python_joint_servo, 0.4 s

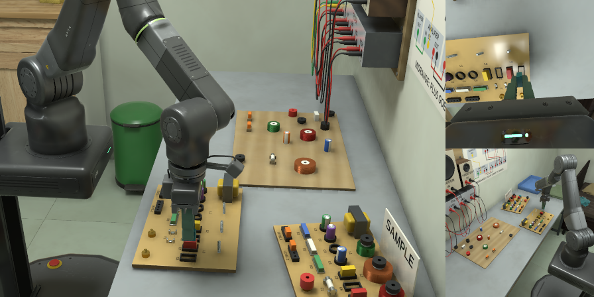R joints 40 48 78 0 55 -40, 442 -401 77, -1 1 -100, 0 -100 -1, 11. Torso joints 405. Base. Camera 565 -1333 735, -6 89 -46, 100 7 1
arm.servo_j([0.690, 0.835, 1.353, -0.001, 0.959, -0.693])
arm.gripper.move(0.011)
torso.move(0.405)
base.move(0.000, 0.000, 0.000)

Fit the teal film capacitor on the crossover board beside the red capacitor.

arm.servo_j([0.702, 0.891, 1.359, 0.005, 0.891, -0.700])
arm.gripper.move(0.008)
